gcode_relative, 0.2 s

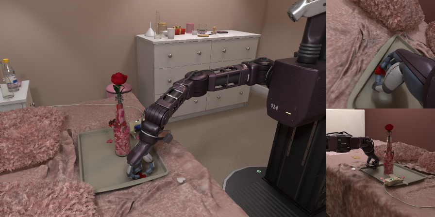R 669 -29 7, -17 14 -98, 99 0 -17, 13, tips 14 22 90, 14 56 92, 5 37 55, -11 40 96, -18 34 44. Camera 861 524 514, -39 -82 -42, -91 42 1

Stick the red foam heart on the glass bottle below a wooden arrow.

G91 G1 X0.6 Y-0.3 Z-1.3 A-3.2 B-1.7 C-0.8 S12.5
M100 (ring) 1.5 -4.5 -0.4
